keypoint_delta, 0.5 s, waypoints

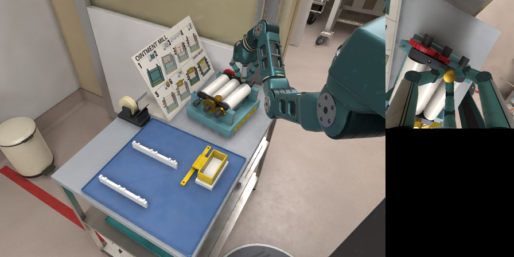R 209 668 949, 8 99 11, 79 1 -62, 19, tips 0 -20 150, 16 10 150, -13 8 149. Base. Camera 825, 0 72 70, 100 0 0

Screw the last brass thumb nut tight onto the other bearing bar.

R499499500493501497510499506t500500499i501500501m499501501
